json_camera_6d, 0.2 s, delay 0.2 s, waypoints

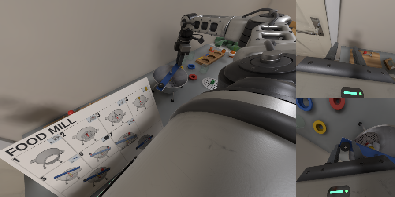R 190 -228 662, 0 61 79, 5 79 -61, 38. L -520 90 179, -45 -18 87, 83 -44 34, 46. Base. Head -46 52. Camera 525, 0 -61 -79
{"right": {"position": [0.190, -0.228, 0.662], "rotation": [0.999, -0.039, 0.029, 0.048, 0.788, -0.613], "gripper": 0.038}, "left": {"position": [-0.520, 0.090, 0.179], "rotation": [-0.326, -0.878, -0.352, 0.830, -0.444, 0.337], "gripper": 0.046}, "base": [0.000, 0.000, 0.000], "head": [-0.801, 0.909]}

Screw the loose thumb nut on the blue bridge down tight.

{"right": {"position": [0.191, -0.228, 0.662], "rotation": [0.600, -0.632, 0.491, 0.800, 0.473, -0.369], "gripper": 0.038}, "left": {"position": [-0.520, 0.091, 0.179], "rotation": [-0.325, -0.878, -0.352, 0.830, -0.443, 0.339], "gripper": 0.046}, "base": [0.000, 0.000, 0.000], "head": [-0.799, 0.908]}
